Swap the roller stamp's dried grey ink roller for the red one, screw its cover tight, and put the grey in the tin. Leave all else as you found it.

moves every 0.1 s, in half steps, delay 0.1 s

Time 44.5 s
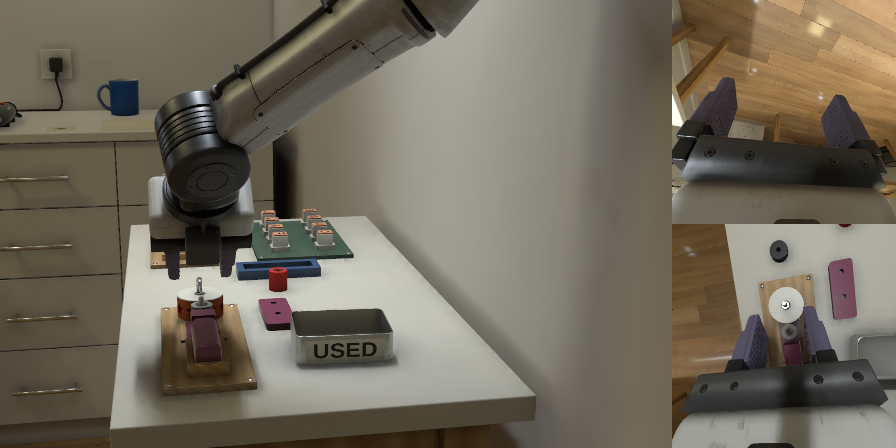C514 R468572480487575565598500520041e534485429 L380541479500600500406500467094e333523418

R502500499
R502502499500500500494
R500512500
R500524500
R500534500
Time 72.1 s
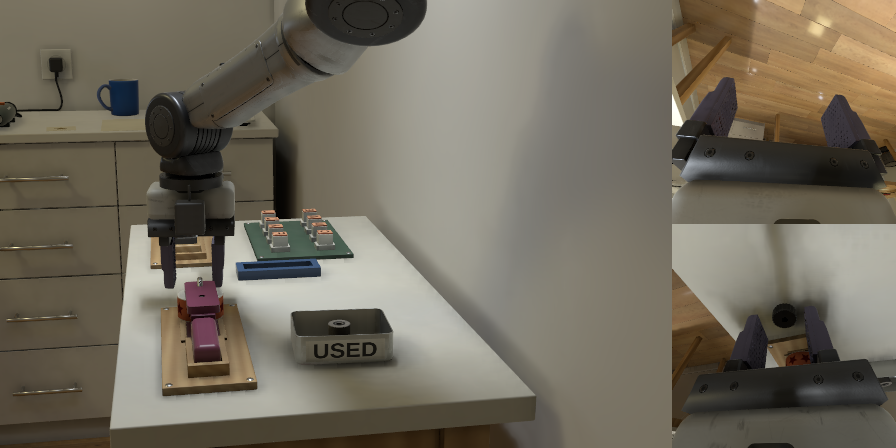C514 R463588507500600500600500510043e509501454 L380541479500600500406500467094e333523418

R502516499
hold
hold
hold
R501500502502500499478
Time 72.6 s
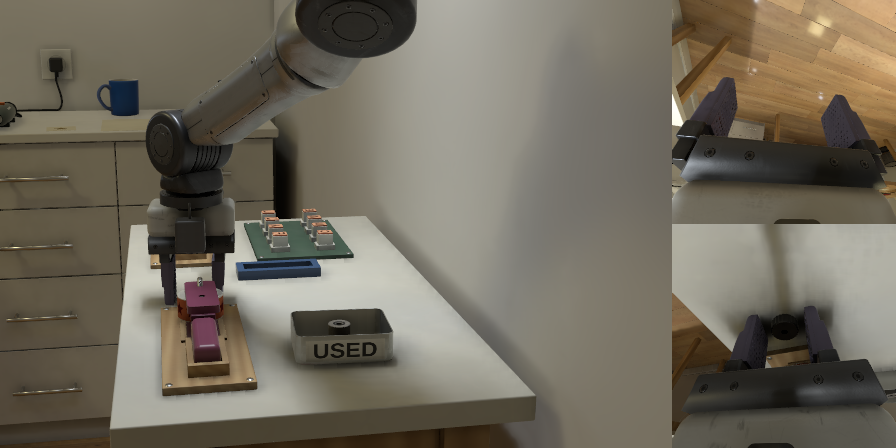C514 R463591507500600500600500510043e508502453 L380541479500600500406500467094e333523418

hold
R500500500500500500500
hold
hold
hold
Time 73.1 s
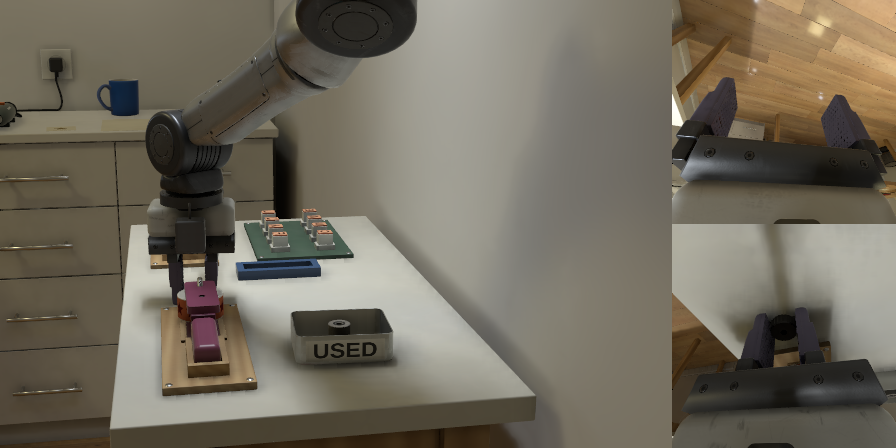C514 R463591507500600500600500510026e508502453 L380541479500600500406500467094e333523418

hold
R500500500500500500491
hold
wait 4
R500486500
R500470500
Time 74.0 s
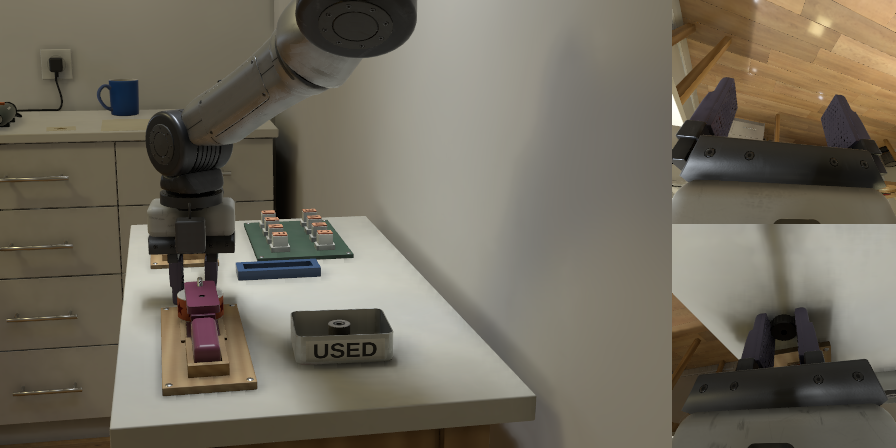C514 R463590507500600500600500510026e508502453 L380541479500600500406500467094e333523418

R501452502
R501444497500498500500
R505436481500486500500
R511436462500474500500
R519452436498466501500
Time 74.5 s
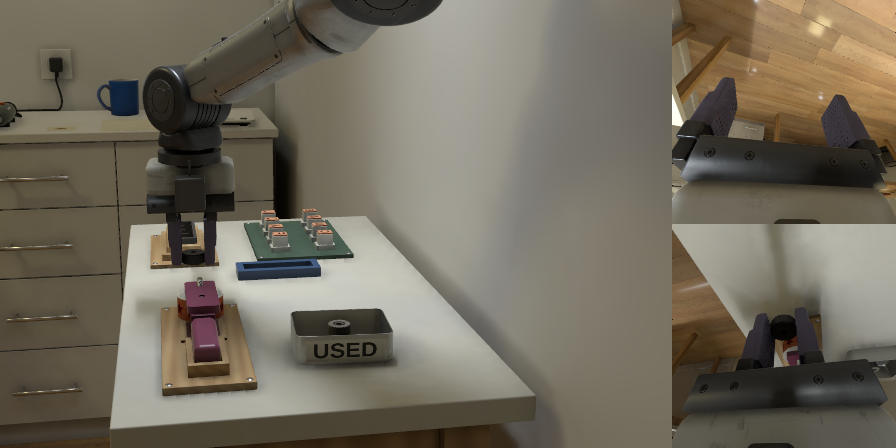C514 R464575503500600501598500519026e517493452 L380541479500600500406500467094e333523418

R524474417498462501500
R524490417498466501500
R519498436500474500500
R509500467
hold
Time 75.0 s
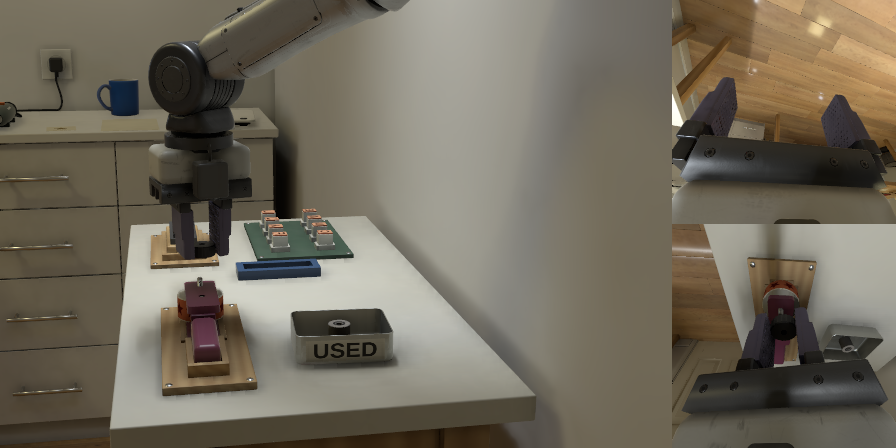C514 R469572486500600501590500543026e526484445 L380541479500600500406500467094e333523418

hold
hold
hold
R496514500
R493526499
R493526499
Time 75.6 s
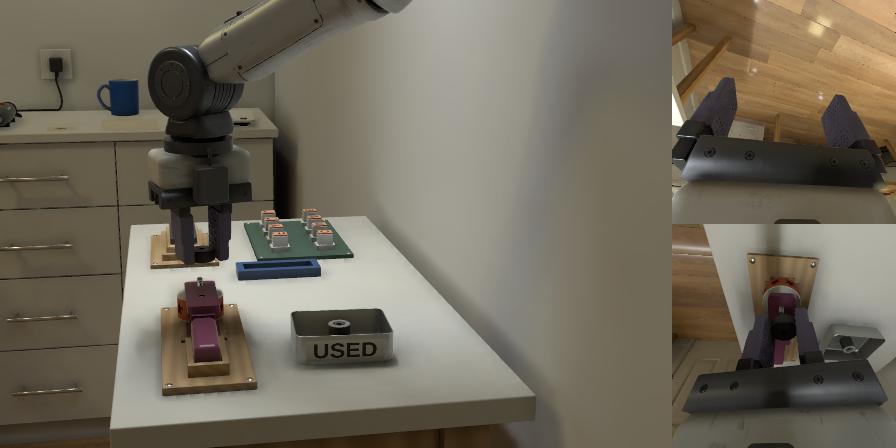C514 R468574486500600500591500542026e525486446 L380541479500600500406500467094e333523418

R497518499500498500500
hold
hold
hold
R501502502
R501508502
